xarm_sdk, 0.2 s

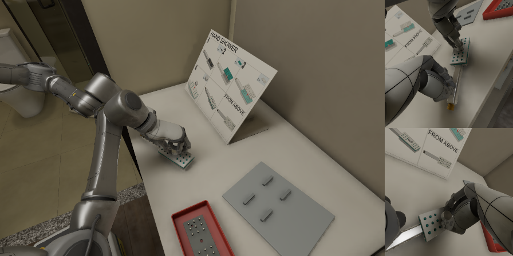R 666 -82 49, 0 1 -100, 87 -50 -1, 19, tips 16 32 134, 26 68 135, 6 67 134, -11 46 60. L 620 49 32, 1 -1 -100, -83 55 -1, 0, tips 18 -45 132, 25 -55 134, 7 -55 133, -11 -47 60. Base. Camera 522 -481 565, 34 62 -71, 85 -52 -5
right.set_servo_cartesian([666.2, -82.4, 48.5, -179.6, -0.3, 59.9])
right.set_gripper_position(157)
right.move_thumb(15.5, 32.1, 133.9)
right.move_index(26.0, 67.6, 135.1)
right.move_middle(5.9, 67.2, 134.4)
right.move_ring(-10.7, 46.3, 60.1)
left.set_servo_cartesian([620.3, 49.2, 32.0, -179.5, 0.0, -123.7])
left.set_gripper_position(0)
left.move_thumb(17.9, -45.5, 132.1)
left.move_index(24.9, -55.2, 133.6)
left.move_middle(6.9, -54.7, 132.7)
left.move_ring(-10.8, -47.0, 60.2)
base.move(0.0, 0.0, 0.0)

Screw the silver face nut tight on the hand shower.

right.set_servo_cartesian([667.1, -81.5, 48.5, -180.0, 0.2, 58.9])
right.set_gripper_position(163)
right.move_thumb(15.6, 31.3, 133.9)
right.move_index(26.0, 68.6, 135.1)
right.move_middle(5.8, 68.2, 134.4)
right.move_ring(-10.6, 45.5, 60.8)
left.set_servo_cartesian([619.8, 49.3, 25.0, -179.8, 0.0, -123.6])
left.move_thumb(18.0, -53.8, 129.7)
left.move_index(24.5, -53.1, 133.0)
left.move_middle(6.8, -53.2, 131.9)
left.move_ring(-10.8, -47.1, 60.2)
base.move(0.2, 0.0, 0.0)
